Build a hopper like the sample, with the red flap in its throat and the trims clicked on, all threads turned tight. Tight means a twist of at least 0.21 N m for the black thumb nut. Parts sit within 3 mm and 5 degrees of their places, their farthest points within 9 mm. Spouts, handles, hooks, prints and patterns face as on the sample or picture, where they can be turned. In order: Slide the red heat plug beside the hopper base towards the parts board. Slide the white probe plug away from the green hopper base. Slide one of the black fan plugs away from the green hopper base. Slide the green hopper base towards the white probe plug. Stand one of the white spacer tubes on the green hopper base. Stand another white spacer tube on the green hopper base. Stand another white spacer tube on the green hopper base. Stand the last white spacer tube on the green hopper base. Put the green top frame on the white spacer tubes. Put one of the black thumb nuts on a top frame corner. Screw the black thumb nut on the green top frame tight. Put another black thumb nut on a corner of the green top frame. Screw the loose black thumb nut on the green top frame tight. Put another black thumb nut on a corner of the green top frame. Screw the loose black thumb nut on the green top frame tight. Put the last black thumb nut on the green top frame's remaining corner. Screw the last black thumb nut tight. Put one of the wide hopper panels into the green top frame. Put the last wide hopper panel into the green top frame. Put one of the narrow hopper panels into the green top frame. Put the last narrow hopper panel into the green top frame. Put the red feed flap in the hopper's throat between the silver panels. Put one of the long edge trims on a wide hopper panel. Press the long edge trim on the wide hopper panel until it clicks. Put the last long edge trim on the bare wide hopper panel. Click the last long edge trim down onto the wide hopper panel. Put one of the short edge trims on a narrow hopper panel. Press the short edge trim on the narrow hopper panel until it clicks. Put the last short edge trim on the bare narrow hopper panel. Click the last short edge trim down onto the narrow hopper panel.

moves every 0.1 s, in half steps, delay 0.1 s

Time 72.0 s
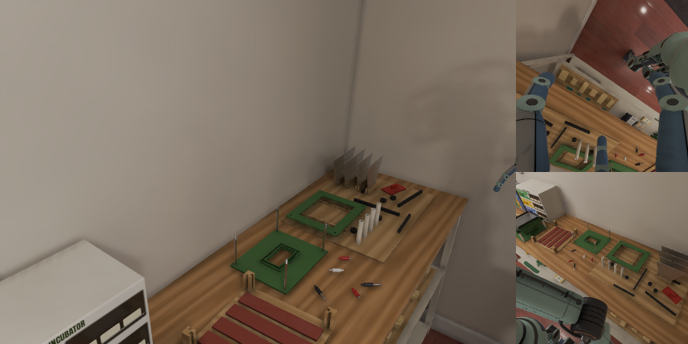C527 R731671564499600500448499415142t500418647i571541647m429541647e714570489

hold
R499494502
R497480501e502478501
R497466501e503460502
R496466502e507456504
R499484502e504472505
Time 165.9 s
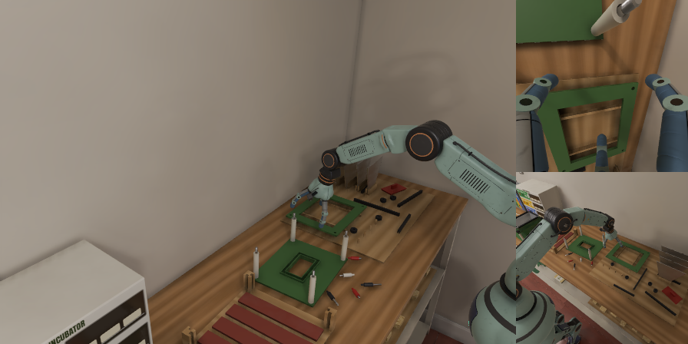C527 R558711592476596517463475590138t500423646i566538647m433538647e628612528

B500462500
B500463500
B500464500
B500465500
B500467499
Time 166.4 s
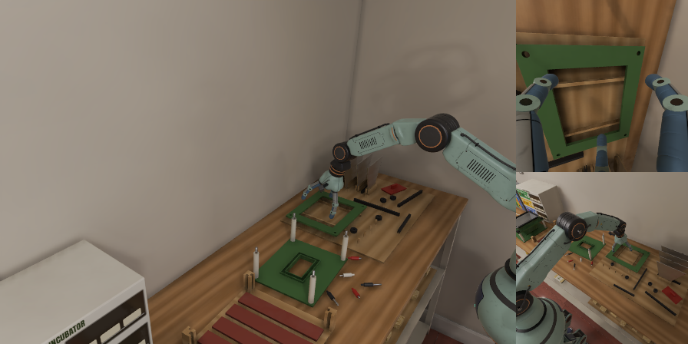C527 R570711608476596517463475590138t500423646i566538647m433538647e640612544

B500470499
B500473500
B500475500
B500479500
B500483500
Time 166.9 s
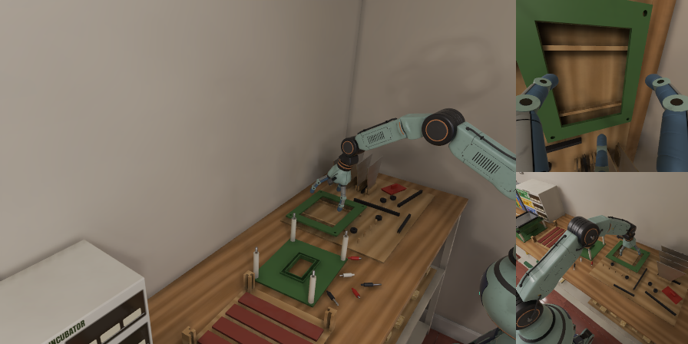C527 R579711621476596517463475590138t500423646i566538647m433538647e649612556

B500487500
B500491500
B500495500
hold
hold
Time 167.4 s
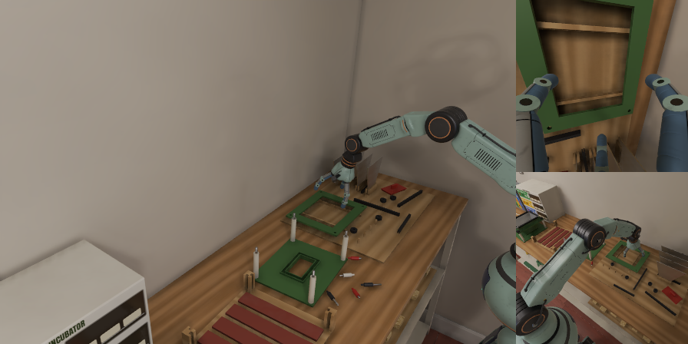C527 R583711625476596517463475590138t500423646i566538647m433538647e652612560

hold
hold
hold
hold
hold
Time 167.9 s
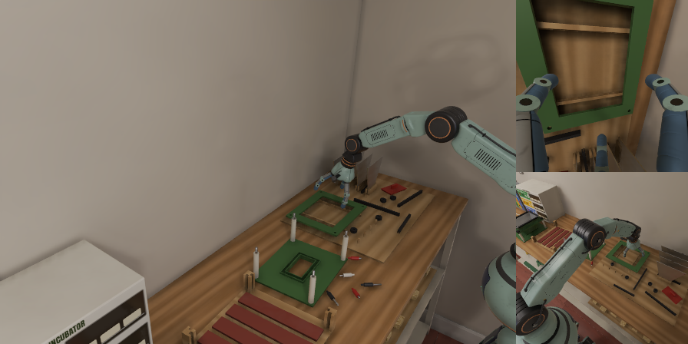C527 R582711625476596517463475590138t500423646i566538647m433538647e651612560

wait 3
R497516496
R495534496
R497540496500502500500
R499536497
R502532496
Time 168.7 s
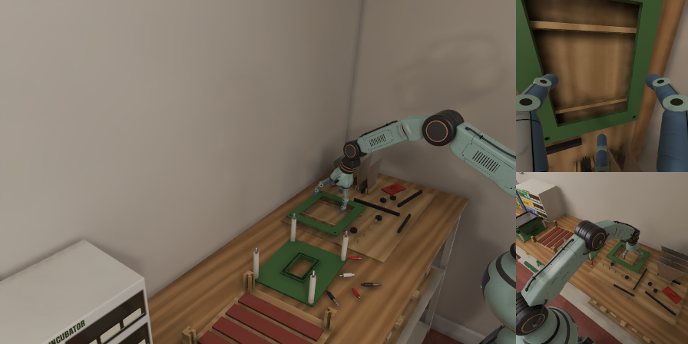C527 R582719624476596517464475590138t500423646i566538647m433538647e650616561

R507526495
R513514491
R518504486
R520498486
R520498486t500496500
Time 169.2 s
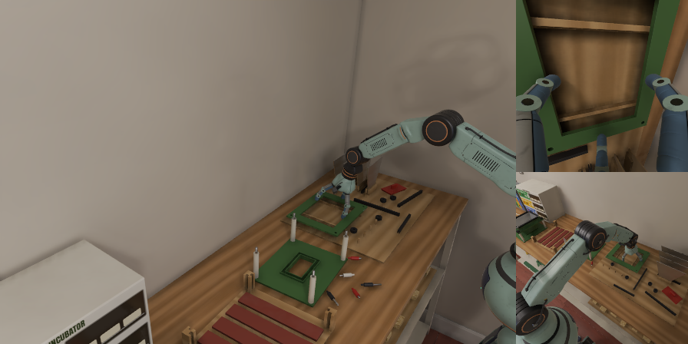C527 R585722622476596517465475590135t500427647i566538647m433538647e651614560

R511486492t500495499
R501474498
R496472500497498496500t500495499
R492476498495500493500t500499500
R486488493490500488500t500501500
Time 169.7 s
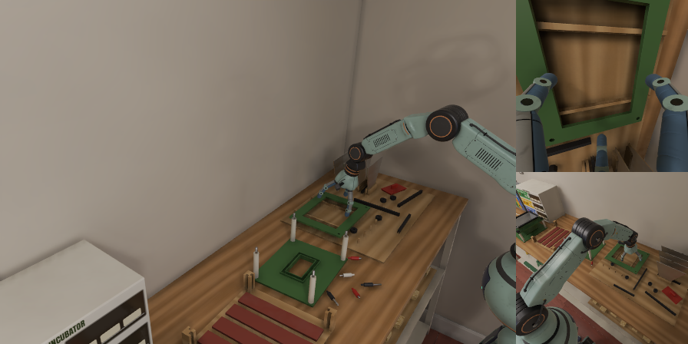C527 R586717621479596515464478591139t500421646i566538647m433538647e651611559

R482500487486500482500t500502500
R479506483484500479500
R478504482482500478500
R481504484486500480500
R489504490491500487500
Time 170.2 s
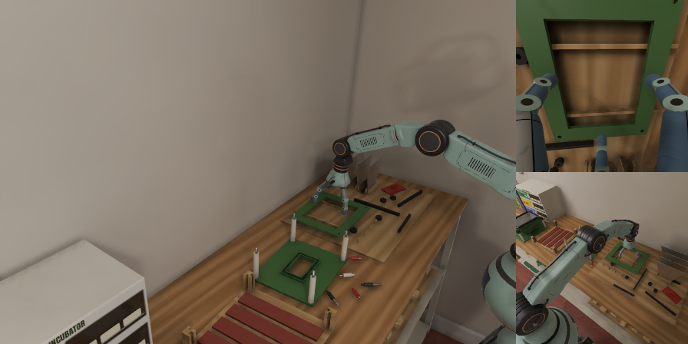C527 R581717616497600501461498592138t500423647i566538647m433538647e644628560

R494502495
R499500497498500499500
hold
hold
hold
R500516504
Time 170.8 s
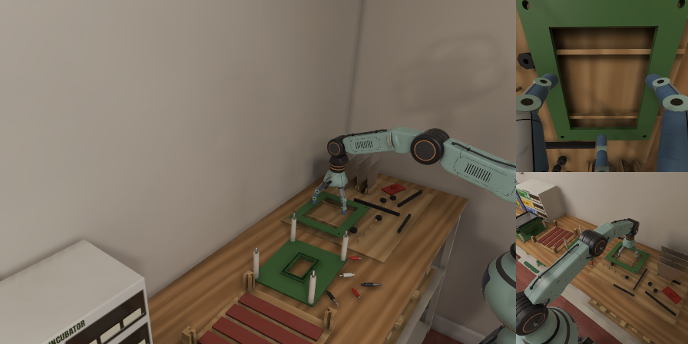C527 R580717615499600499461501592138t500423647i566538647m433538647e643632560

R501530507
R503534508501498498500
R502530505
R501528503500500500500
R499526502
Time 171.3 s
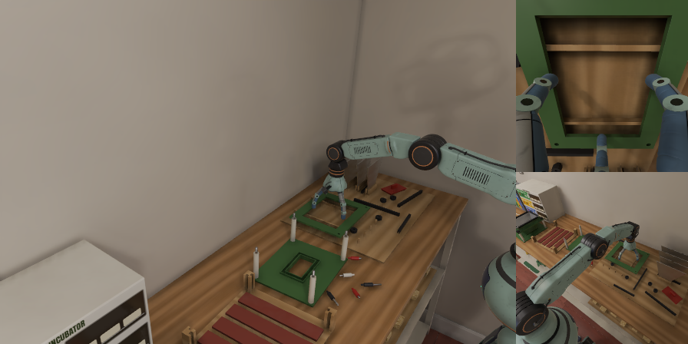C527 R581725617500600499460501592138t500423647i566538647m433538647e643639562

R500526500
R498522499
R500514500
R500504500
hold
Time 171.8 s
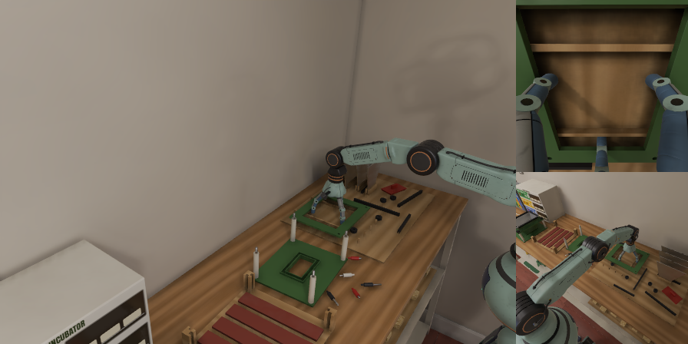C527 R581730617500600499461500592138t500423646i566539646m433538647e642642562

Rm501500500
Rt500492499i507504498m493504498
Rt500489497i510506496m489507495
Rt500490497i512507495m487508494
Rt500489494i512508494m489506494
Rt500486493i513509493m488507494
Rt500484491i516511490m486507492
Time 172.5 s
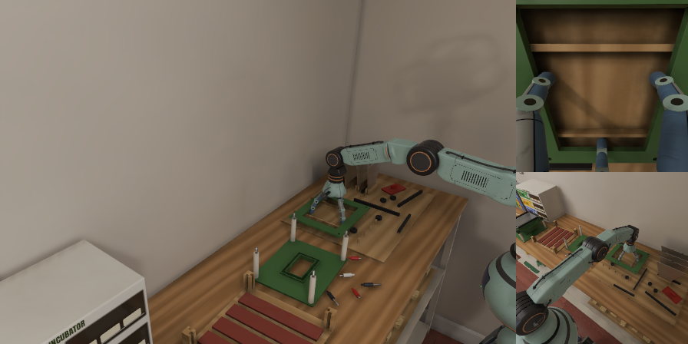C527 R581730617500600499461501592142t500419646i572540646m426542645e643642562

Rt500484491i518514487m484508490
hold
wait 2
R500496500t500490498i507506496m496504497
R500490500t500492499i511509493m493506495
R500482500t500492499i515513490m491508493
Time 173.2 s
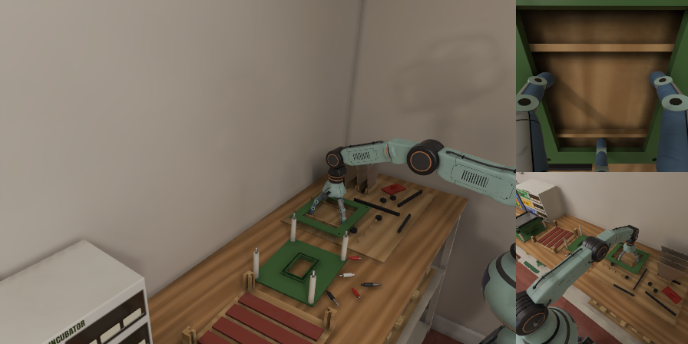C527 R581730617500600499461501592142t500418646i571540646m426542645e643642562

R500476500t500488495i518515487m488509491
R500472500t500483491i518516487m487509490
R500472500t500476486m485507490
R500476500
hold
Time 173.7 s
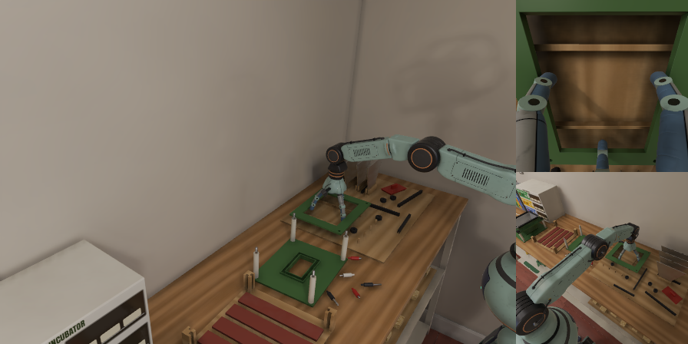C527 R581725617500600499461501592142t500419647i571541647m424544643e643638561

Rt500486494i508506494m499501500
Rt500481490i507507494m499503500
Rt500480489i505508494m499504500
Rt500481488i509514492m497506498
Rt500485489i515520490m495505497
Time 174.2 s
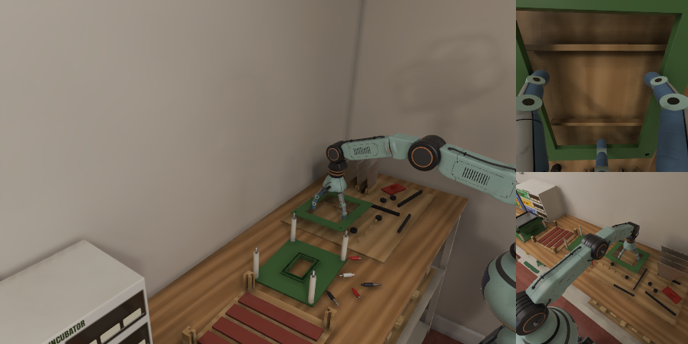C527 R581724617500600500461500592142t500410643i565535648m423546644e643637561

Rt500486490i515523489m499499499
hold
hold
Ri515511492m508495504
Ri519513489
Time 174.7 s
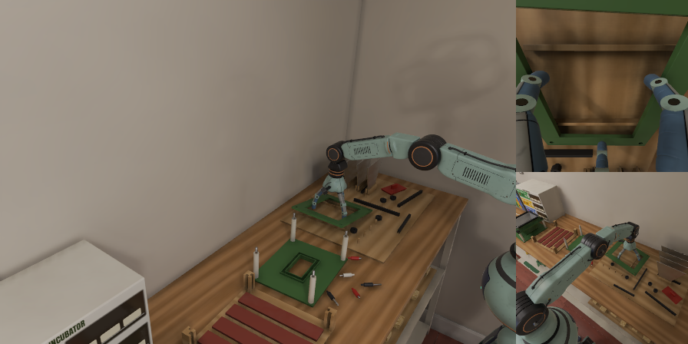C527 R581724617500600500461500592142t500413642i565537648m423545643e643637561

Ri520514489
Ri517518489
Ri515522488
Ri513525488
hold
hold
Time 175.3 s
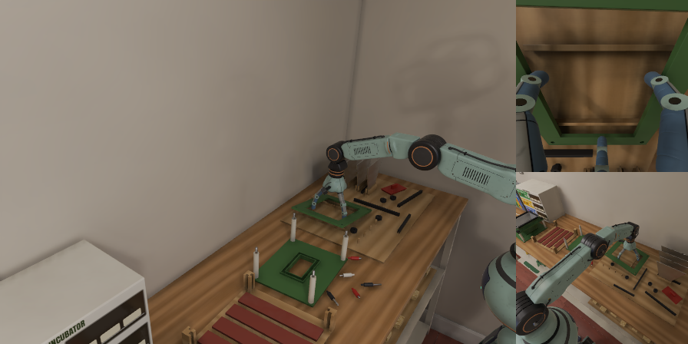C527 R580724617500600500461500592142t500413642i567537647m429541646e643637561

hold
R501502498
R501510498
R503514499
R503514499
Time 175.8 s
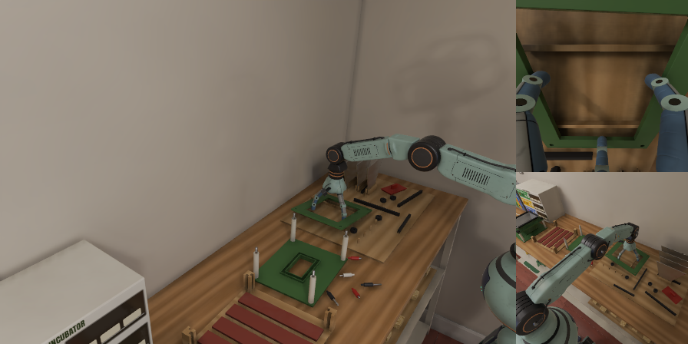C527 R580726617500600500461500592142t500414643i566538647m429541646e643639561

R503514499
R500512500
R501508498
R501502498496500498500
hold
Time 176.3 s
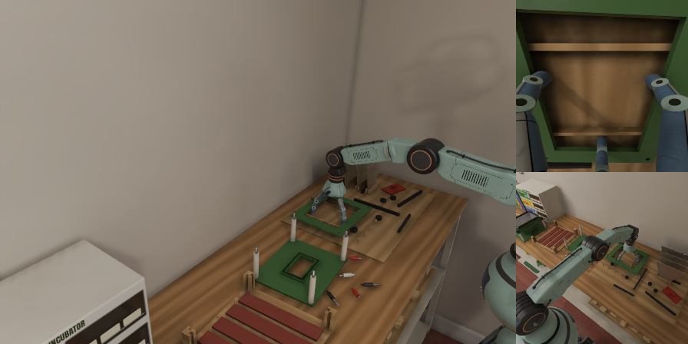C527 R580729617500600500461500592142t500414643i566539647m429541646e642642562

hold
hold
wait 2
R504496497
hold
R502496496496500498500
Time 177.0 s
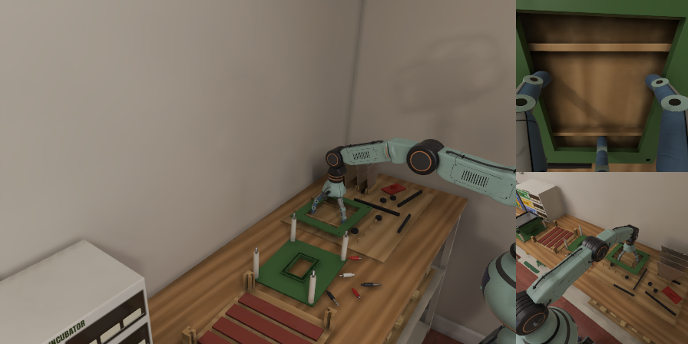C527 R581729617500600500461500592142t500415643i566539647m429541646e642641562

R502498496
hold
Rt500491496i507504498m493504496
Rt500487494i510506496m491505495
Ri513508495
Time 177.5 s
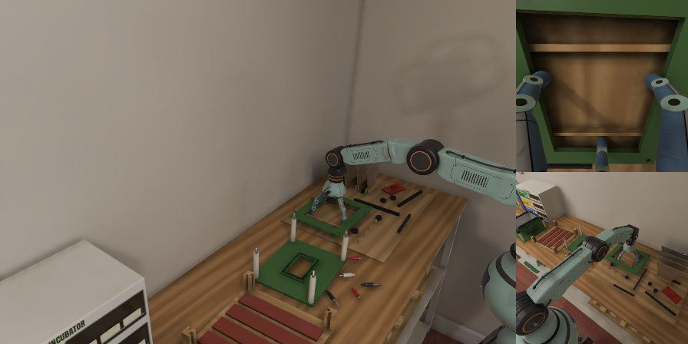C527 R581729617500600499461501592142t500414643i567538648m424544644e642642562

Rt500487493i516512491
Rt500487492i518516488m494503496
Ri517518488m491504495
Rt500486492i516520488m488505493
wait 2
Rt500487496i514508493m496501497
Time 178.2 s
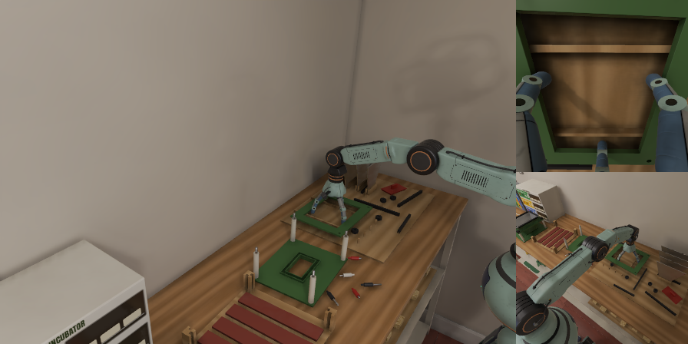C527 R581729616500600499460501592142t500416642i567540648m422546643e643642562

Ri521512488m494502496
Rt500486495m492502494
Rt500482490i519515487m489504492
R501496498t500476485i518517487m486505491
R501492498t500473482i517519487m485506491
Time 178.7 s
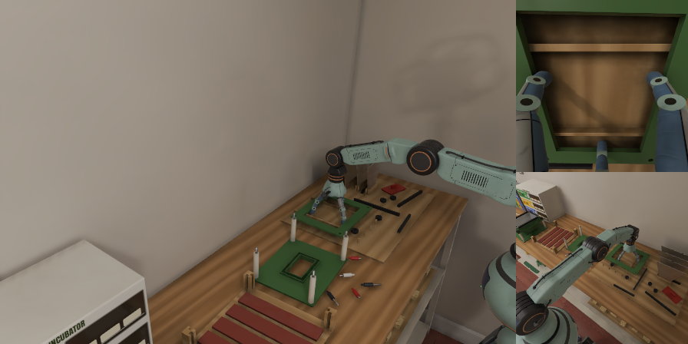C527 R581729617500600499461501592142t500415644i569538648m423544642e643642562

R501486498
R501480498
R501476498
R503474499
R502472501
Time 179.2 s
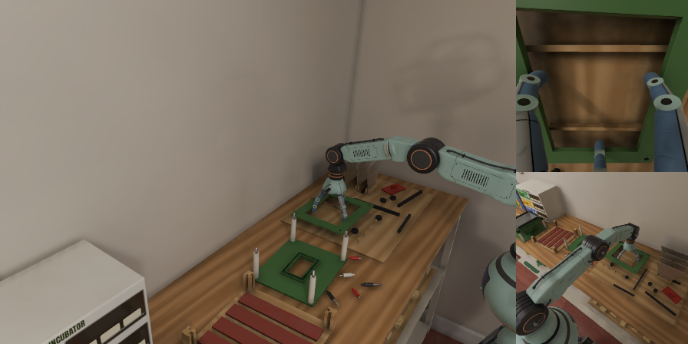C527 R581725616501600498461502592142t500412642i567536650m421540643e643639562

R500478500
R500488500
R501494498502500501500
hold
hold
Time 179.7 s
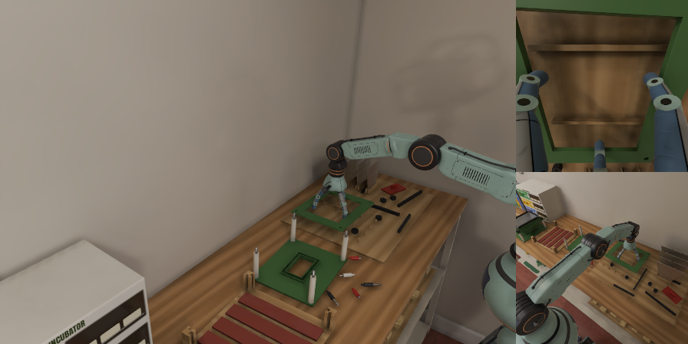C527 R581723616500600499461501592142t500412642i567536650m421540643e643636561

R500496500
hold
hold
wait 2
R500476500
R500452500
